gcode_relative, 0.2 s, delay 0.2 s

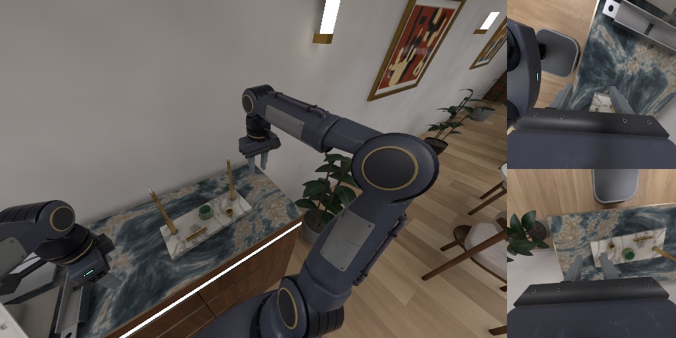R 413 -290 319, 0 0 -100, 0 100 0, 34. L 374 182 210, 0 0 -100, 96 27 0, 70. Base. Camera 44 -45 687, 65 -40 -65, -53 -85 0

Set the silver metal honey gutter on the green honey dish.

T1 G91 G1 X0.1 Y0.5 Z0.0
T2 G91 G1 X-6.7 Y53.5 Z-6.2 A0.0 B0.3 C15.3 S69.6
